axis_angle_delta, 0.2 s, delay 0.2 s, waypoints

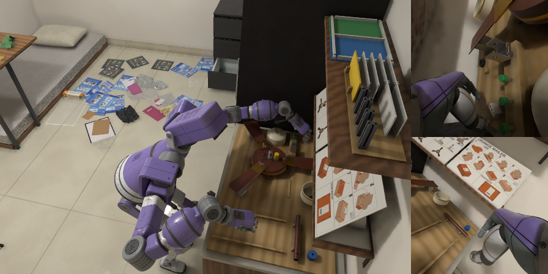R 452 -301 1061, 20 6 -98, 95 25 21, 20, tips 15 22 124, 15 71 125, 6 43 74, -10 40 66. L 696 482 857, 40 41 -82, -71 71 0, 25, tips 15 -19 125, 15 -74 126, 6 -43 74, -10 -40 66. Base. Camera 454 -946 2181, -17 69 -71, 97 23 -1

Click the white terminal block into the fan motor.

right position: 0.0 0.0 0.0; rotation: 0.34 0.80 0.49 0.2; gripper: 2.0; thumb: 0.1 -0.1 0.0; index: 0.1 0.1 0.0; middle: 0.0 0.0 0.0; ring: 0.0 0.0 0.0
left position: 0.2 0.1 -0.7; thumb: 0.0 0.0 0.0; index: 0.0 0.0 0.0; middle: 0.0 -0.1 0.0; ring: 0.0 0.0 -0.1
base: 0.0 0.0 0.0
